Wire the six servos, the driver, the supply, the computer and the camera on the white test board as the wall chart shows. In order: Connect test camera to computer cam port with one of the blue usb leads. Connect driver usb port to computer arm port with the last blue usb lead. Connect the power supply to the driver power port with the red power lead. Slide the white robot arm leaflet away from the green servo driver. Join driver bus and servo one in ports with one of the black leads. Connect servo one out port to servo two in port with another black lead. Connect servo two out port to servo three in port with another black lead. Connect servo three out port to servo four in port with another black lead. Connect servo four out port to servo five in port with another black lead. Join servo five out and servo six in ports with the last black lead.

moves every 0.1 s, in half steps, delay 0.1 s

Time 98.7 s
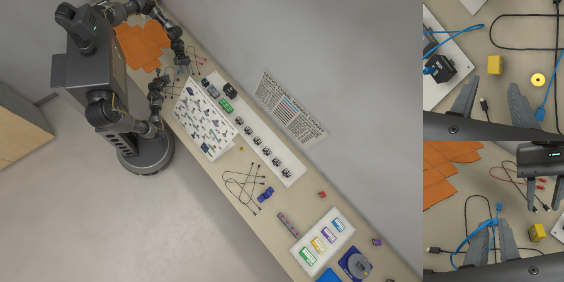C571 R441840483519557580595469500015e437805361 L474853499522592468408531525048e414757552

R499514498486512526500 L481516535537502514500
R504514492485514524500 L475518530538504510500
R510514488485516523500 L469518531539506507500
R516514486484518521500 L464516530538506505500
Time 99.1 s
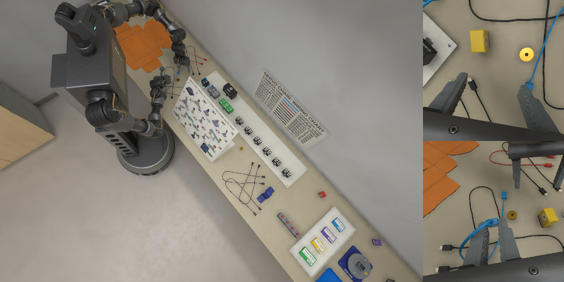C571 R441843482514567573599486493015e434806364 L470857506514599492407515533072e421756549

R521512482483522519500 L458516532537504503500
R525510480485524516500 L455516529538506499500
R527508480485522512500 L456514526535506498500
R525506480488520509500 L463512520529506498500
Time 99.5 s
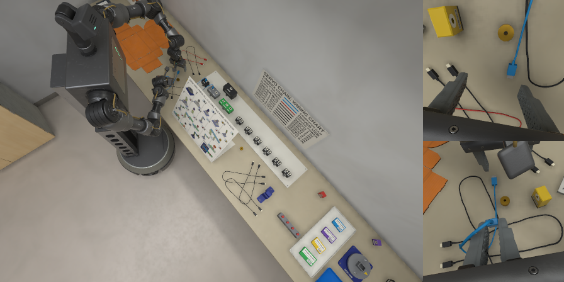C571 R446846478515576563598497479015e431806367 L461860513513598518408505540072e424758546

R520504484491516505500 L472510517523504498500
R517502488493512505500 L479508512516504498500
R511500494494508502500 L488504507510502498500
R506500498498504501500 L492502503506502498500
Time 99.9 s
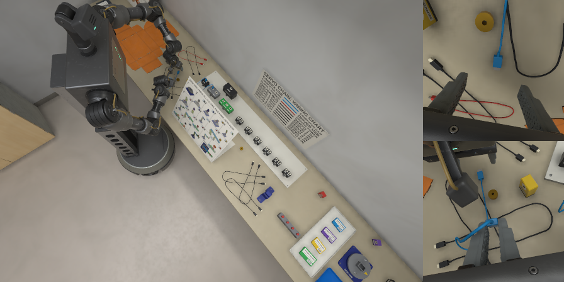C571 R450846475518581556595500469015e429807368 L456861516515594531410500543072e425762543

Le506498498
R499500498
hold
L500500500498498501461
